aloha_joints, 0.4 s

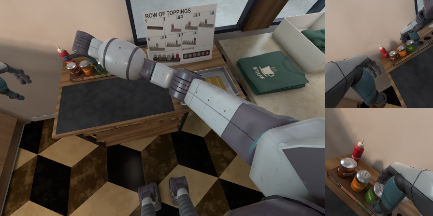R joints 75 -1 -62 71 13 -72 51, 828 235 845, 9 1 -100, 98 17 9, 64, tips 22 14 154, 33 99 155, 10 98 155. L joints 80 89 -70 115 61 -46 38, 623 507 955, 1 0 -100, -100 -1 -1, 64, tips 21 -16 154, 34 -100 155, 9 -100 154. Torso joints 479. Base. Camera 177 -13 1420, 43 -9 -90, -21 -98 0
[1.397, 1.549, -1.228, 2.004, 1.068, -0.805, 0.667, 0.54, 0.021, -0.016, 0.154, 0.034, -0.100, 0.155, 0.009, -0.100, 0.154, 1.317, -0.022, -1.079, 1.244, 0.219, -1.263, 0.887, 0.54, 0.022, 0.014, 0.154, 0.033, 0.099, 0.155, 0.010, 0.098, 0.155, 0.479, 0.000, 0.000, 0.000]

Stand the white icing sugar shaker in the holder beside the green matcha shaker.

[1.400, 1.526, -1.222, 2.002, 1.053, -0.825, 0.684, 0.53, 0.021, -0.016, 0.154, 0.034, -0.100, 0.155, 0.009, -0.100, 0.155, 1.327, -0.021, -1.071, 1.258, 0.227, -1.283, 0.881, 0.53, 0.022, 0.016, 0.154, 0.034, 0.100, 0.155, 0.010, 0.100, 0.155, 0.479, 0.000, 0.000, 0.000]
